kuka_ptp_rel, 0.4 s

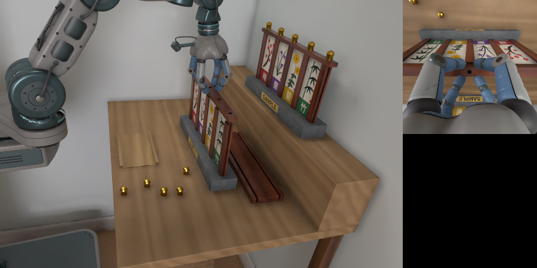R joints 54 -66 27 72 7 73 -36, 625 -61 245, 13 -1 -99, 75 65 10, 33, tips 0 -25 156, 25 0 157, 0 27 156, -27 0 157. Torso joints 586. Base. Camera 250 -878 595, 35 79 -50, 93 -36 9

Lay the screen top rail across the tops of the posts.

PTP_REL {A1 -1.20, A2 1.58, A3 1.22, A4 -1.42, A5 -0.10, A6 1.70, A7 -0.31}
GRIP(18.4)
SET_index({index_x 0.0, index_y 0.0, index_z -1.0})
SET_middle({middle_x 0.0, middle_y 0.0, middle_z -1.0})
